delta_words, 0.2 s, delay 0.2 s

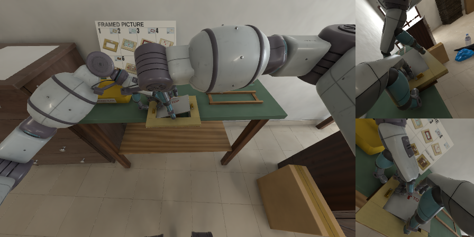R -23 359 382, 25 97 2, -3 -1 100, 110, tips 21 -7 154, 30 123 155, 6 123 154. L -116 402 400, 19 98 1, -98 19 -3, 20, tips 23 -30 134, 26 -85 137, 9 -56 80. Base. Camera 415, 0 77 64, 100 0 0

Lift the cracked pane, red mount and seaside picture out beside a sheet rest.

R down 11 away 1 tipright 1 close 1t500500500i500500500m500500500 L right 1 down 4 tipaway 0 open 2t500500500i499496503m500500501 B500500500
